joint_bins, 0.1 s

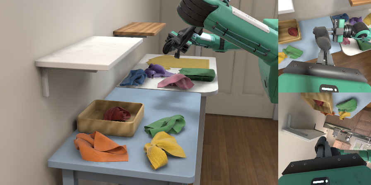R joints 69 55 -65 122 -72 23 -51, 539 -54 1065, 28 95 -15, -87 19 -45, 4. L joints 116 19 -73 122 91 -92 81, 419 -36 1153, 50 -23 -84, -41 -91 0, 7. Torso joints 537. Base. Camera 376 1408 1328, 19 -93 -31, -98 -21 1

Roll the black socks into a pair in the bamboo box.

130 128 126 128 130 127 141 0 128 128 128 129 128 128 129 15 128 128 128 128
